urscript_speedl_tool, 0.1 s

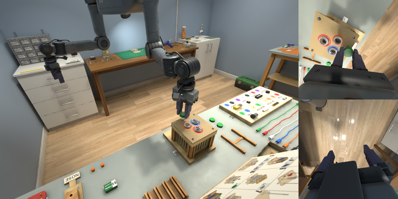R -654 392 914, 0 100 0, -76 0 65, 94. L 129 402 497, 0 100 0, -72 0 70, 29. Base. Camera 565, -3 54 84, 100 5 0

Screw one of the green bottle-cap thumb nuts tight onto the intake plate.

speedl(in_tool([0.000, 0.000, 0.000, 0.00, 0.00, 0.00]), a=5) # right
rq_move(0) # right
speedl(in_tool([0.097, 0.045, 0.033, -0.02, 0.03, -1.06]), a=5) # left
rq_move(204) # left
set_base([0.000, 0.000, 0.00])
